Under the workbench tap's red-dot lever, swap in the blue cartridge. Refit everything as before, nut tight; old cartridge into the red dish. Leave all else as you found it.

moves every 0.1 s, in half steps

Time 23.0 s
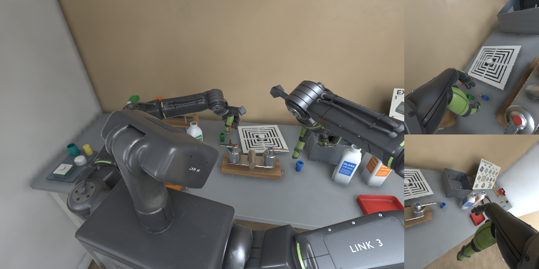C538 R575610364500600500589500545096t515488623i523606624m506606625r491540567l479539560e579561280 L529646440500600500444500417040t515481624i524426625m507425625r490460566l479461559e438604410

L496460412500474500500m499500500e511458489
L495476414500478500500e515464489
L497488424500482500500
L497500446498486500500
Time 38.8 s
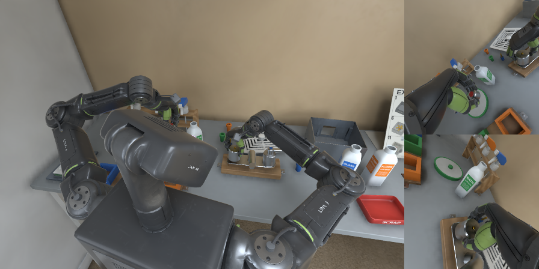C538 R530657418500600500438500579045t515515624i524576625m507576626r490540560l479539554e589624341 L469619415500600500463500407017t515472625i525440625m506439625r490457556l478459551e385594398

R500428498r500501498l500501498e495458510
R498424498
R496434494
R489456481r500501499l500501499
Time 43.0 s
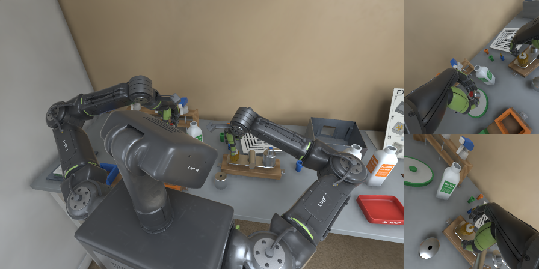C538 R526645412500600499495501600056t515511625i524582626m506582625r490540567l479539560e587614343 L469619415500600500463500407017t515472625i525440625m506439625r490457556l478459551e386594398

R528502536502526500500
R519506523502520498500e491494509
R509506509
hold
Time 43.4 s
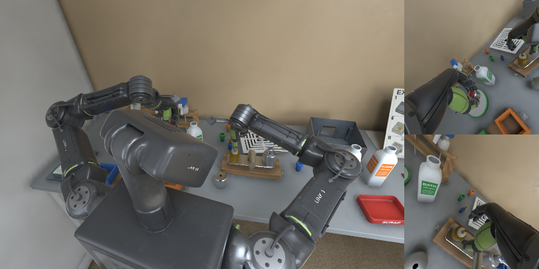C538 R530646418500600500510500599056t515511625i524582626m506582625r490540567l479539560e585613345 L469619415500600500463500407017t515472625i525440625m506439625r490457556l478459551e385594398

R500500498500500500500
hold
R500500498
R500508496
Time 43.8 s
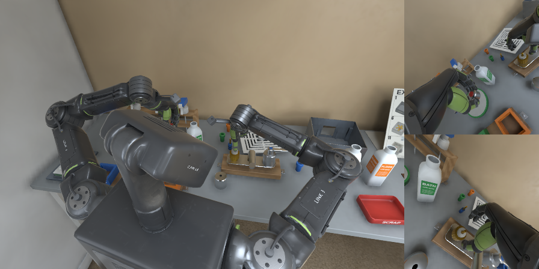C538 R530646418500600500510500599056t515511625i524582626m506582625r490540567l479539560e585613345 L469619415500600500463500407017t515472625i525440625m506439625r490457556l478459551e385594398

R498522496500500502500
R498536496
R500546496
R500548496
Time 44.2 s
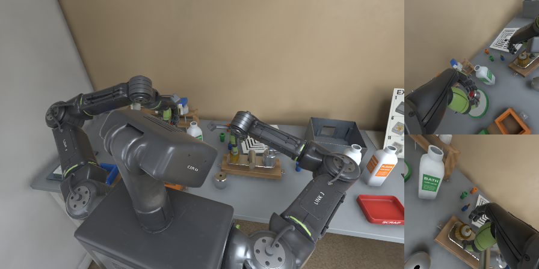C538 R530654417500600500511500599056t515511625i524582626m506582625r490540567l479539560e586617345 L468619415500600500463500407017t515472625i525440625m506439625r490457556l478459551e385594398

R500542498t500505500i500495500m500495500
R500526498
R500512498t500505500i500495500m500495500
Rt500504500i500494500m500495500
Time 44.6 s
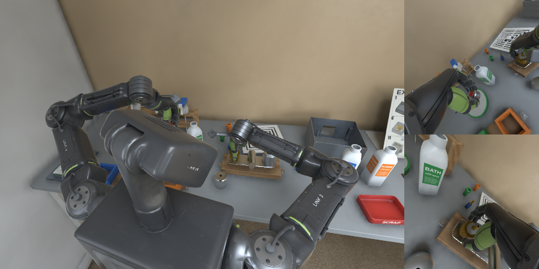C538 R530660417500600500511500599046t515516625i524577626m506578626r490540567l479539560e586621344 L469619415500600500463500407017t515472625i525440625m506439625r490457556l478459551e385594398

Rt500504500m500495500
Rt500504500i500494500m500495500
R500498498t500505500i500494500m500495500
Rt500500499i500494500m500499500
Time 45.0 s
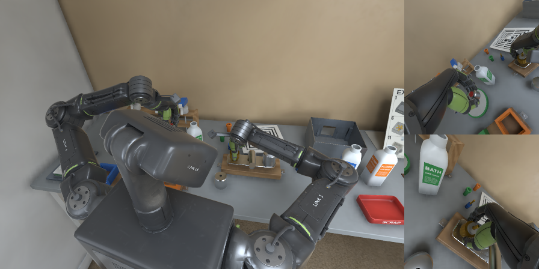C538 R530660417500600500511500599037t515519625i524571626m506572626r490540567l479539560e586621344 L469619415500600500463500407017t515472625i525440625m506439625r490457556l478459551e385594398

Rt500505499i500498499m500498499r500500499
Rt501511498i499496499m500495498r500500497l500501498
Rt501515497i499495498m500494498l501500497
Ri499494499r500500497l501500497
Ri499493498m500493498r500500497l501500497
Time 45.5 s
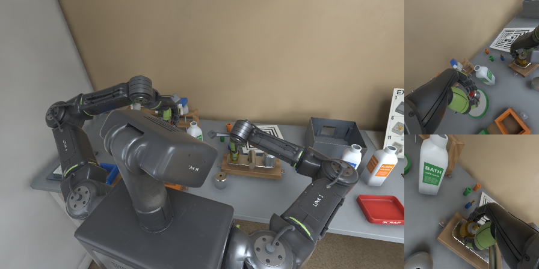C538 R530661417500600500510500599036t515520624i524570625m507572625r490540563l479539557e586621344 L469619415500600500463500407017t515472625i525440625m506439625r490457556l478459551e385594398

R500498498500496500500t501516497i499492498m499492498r500500497
R500498498500472500500t502522495i499488498m499489497r500500497l500500498
R500498498500446500500t502524494i499488497m500488496r500500497l500500498
R500498498500434500500t502525494l500500498 Lt503481494i497509497
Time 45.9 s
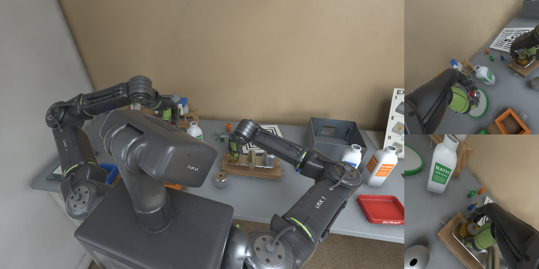C538 R530661417500600500490500600035t515520624i524569625m506571625r491540560l479539554e588622342 L469619415500600500463500407017t515472625i525440625m506439625r490457556l478459551e385594398

R500500498500430500500r500501498l500501498
R500500498500430500500t502526493i498488497
R500500498500436500500r499501498l500501499e500504500
R500500498500460500500l500501499
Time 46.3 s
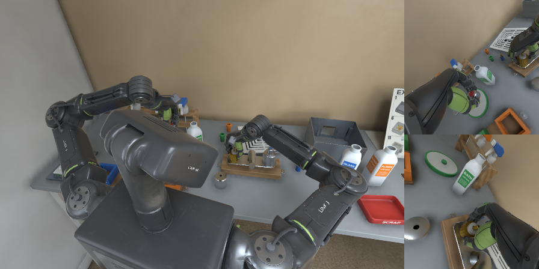C538 R530660417500600500444500583034t515520624i524569625m507571625r490541558l479540552e590624340 L469619415500600500463500407017t517472624i523439626m506439625r490457556l478459551e385594398

hold
Rr500502499l500501499 Lt500482495
hold
R500498500t501519496i499491498m499492498r500501500
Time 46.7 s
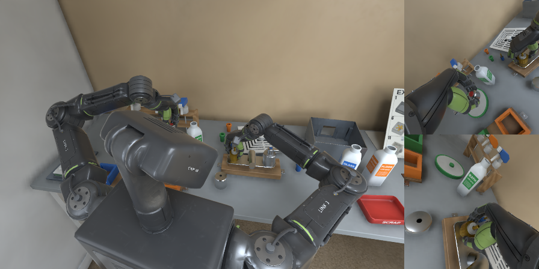C538 R530660417500600500439500579034t516520624i524569625m507571625r490542556l478541551e590624340 L469619415500600500463500407018t516472624i523439626m506439625r490457556l478459551e386594398

R496498506t500507499i499497499m500497499r500499500
R491496513t500499500i500501500m500501500l500499501
R494496534t500498500i500504500m500504500r500499500
R495498550t500499499i500507500m500507500
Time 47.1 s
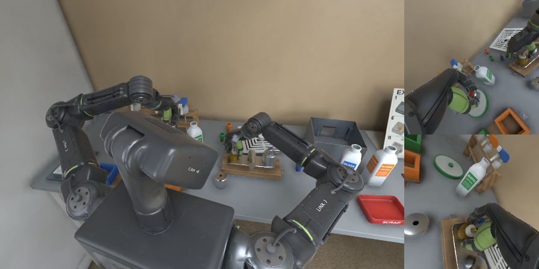C538 R529660419500600499439500579042t517513625i524569625m506570625r490541556l478541551e588624343 L469619414500600500463500407018t516472624i523439625m506439625r490457556l478459551e386594398

R487498551t498500499i500512500m500511500r500499504l500500502
R473498544t498507500l501499505
R458496523t503509500r500499507l501500504
R450496501t507509500l500500502
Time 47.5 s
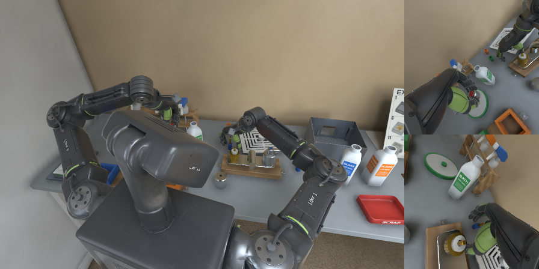C538 R526660430500600500438500579060t506507623i524581625m506582625r490540561l478540556e582624349 L469619415499600499463499407018t516472624i523439625m506439625r490457556l478459551e386594398

R455496477t511508501r500501503l500500502
R466498460t514503501r500500502
R495500454t512496502r500500502
R519502457t507492501l500500502e530496470
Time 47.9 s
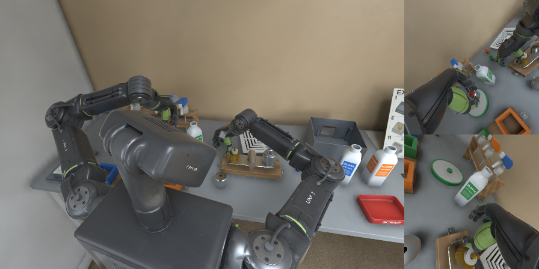C538 R519660424500600500438500578048t519519624i524582625m506582625r490540565l478540557e582624349 L468619415500600500463500407018t516472624i523439625m506439625r490457556l478459551e385594398

R536500472t502491501
R545500491t498491500
R541500511t495492500l501499501
R534500528t493494500
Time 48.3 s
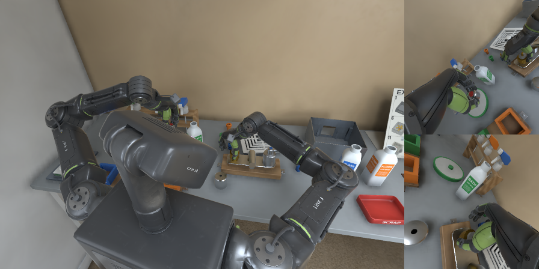C538 R526660421500600500439500579060t528506624i524582625m506582625r490540566l478540559e586623344 L468619415500600500463500407018t516472624i523439625m506439625r490457556l478459551e386594398

R515498541
R495498544t490508501
R470498534t489514500
R451498519t493518500
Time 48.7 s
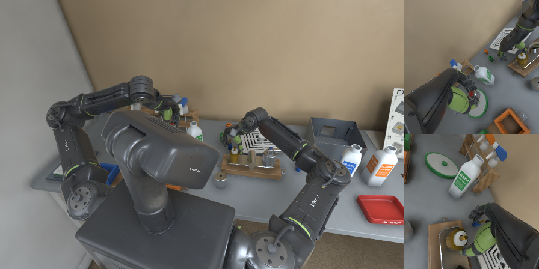C538 R528660428500600499439500579068t509499623i524582625m506582625r490540566l479539560e582623348 L469619415499600500463499407018t516472624i523439625m506439625r490457556l478459551e386594398

R448496493t502517500
R456496469t509513501
R479498455t512505501 Lt500482495
R505500452t512496502
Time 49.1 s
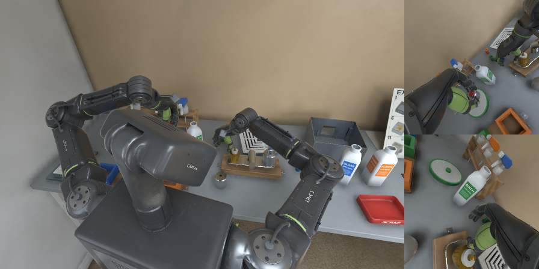C538 R519660425500600500438500578043t510524623i524582625m506582625r490540566l479539560e582623349 L468619415500600500463500407018t515472624i523439625m506439625r490457556l478459551e385594398

R528502462t509491502
R543504479t505486502e528498470
R548502501t499485501
R543500521t493486500
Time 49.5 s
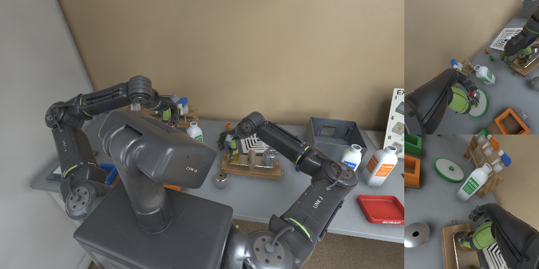C538 R523660420500600500438500579049t526518624i524582625m506582625r490540566l479539560e586623344 L468619415500600500463500407018t515472624i523439625m506439625r490457556l478459551e386594398

R528502538t492491500
R507500545t490501500
R482498539t490509500
R460498530t489515500
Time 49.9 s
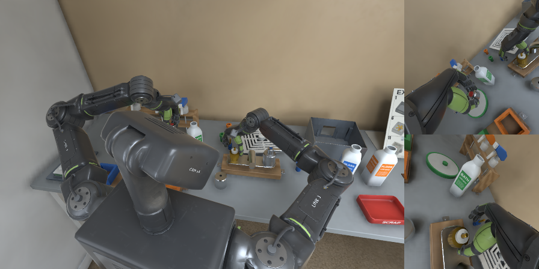C538 R529660426500600499439501579071t518496624i524582625m506582625r490540566l479539560e583623347 L469619414499600500463500407018t515472624i523439625m506439625r490457556l478459551e386594398

R447498507t497516500
R449496483t505514500
R468496462t510509501
R489498451t512501501
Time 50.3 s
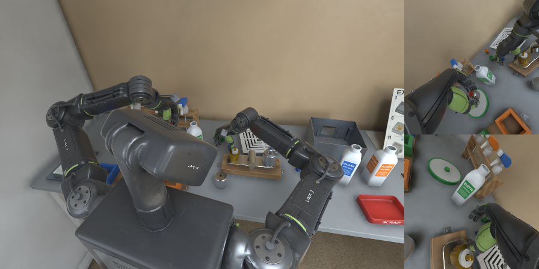C538 R519660427500600500438500578046t507521622i524582625m506582625r490540566l479539560e581623350 L468619415500600500463499407018t515472624i523439625m506439625r490457556l478459551e385594398

R517500455t511494502
R536502468t508490502
R549504491t503488501
R547502511t497489501e513498485
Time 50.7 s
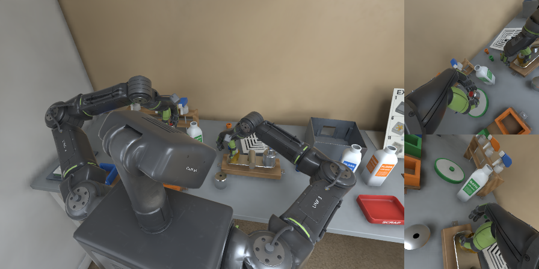C538 R524660420500600500438500579054t525513624i524582625m506582625r490540566l479539560e586624344 L468619414500600500463500407018t515472624i523439625m506439625r490457556l478459551e386594398

R534500530t493494500
R513500543
R487500541t492509500
R466498532t496512500
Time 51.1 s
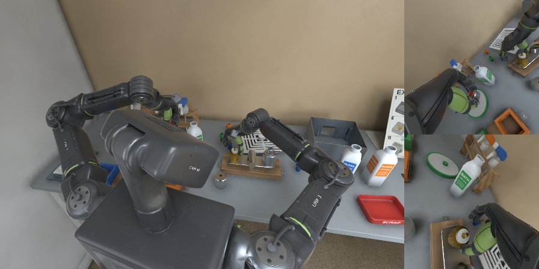C538 R529660427500600499439500579066t512501624i524582625m506582625r490540566l479539560e584623347 L469619415499600500463499407018t515472624i523439625m506439625r490457556l478459551e386594398

R451498515t501513500
R444496495t507511501
R452498467t509506501
R473500448t509500501
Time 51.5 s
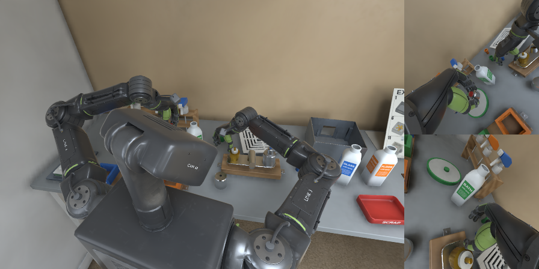C538 R519660429500600499438501578051t511516624i524582625m506582625r490540566l479539560e580623351 L468619415500600500463499407018t515472624i523439625m506439625r490457556l478459551e385594398

R507498444t505499501e532494470
R535498452t501497500
R554498473t498496500
R559496494t498505500i500495501m500496501
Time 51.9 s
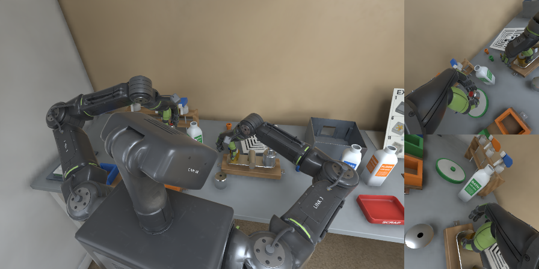C538 R524660418500600500439500579054t518512624i524582625m506582625r490540566l479539560e587623343 L469619415500600500463500407018t515472624i523439625m506439625r490457556l478459551e386594398

R544494497t498500500
R523492491t498500500i500495500m500495500
Ri500494500m500495500
Ri500493500m500495500 Lt502482494i499509497
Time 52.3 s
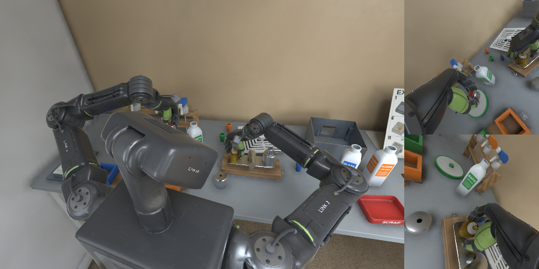C538 R530659417500600500439500579048t515513625i524575626m506576625r490540566l479539560e590623340 L469619415500600500463500407018t515472624i523439625m506439625r490457556l478459551e386594398

Ri500494500m500495500
Ri500493500m500495500
Ri499498500m500495500
Rt500503499i499497499m500499499
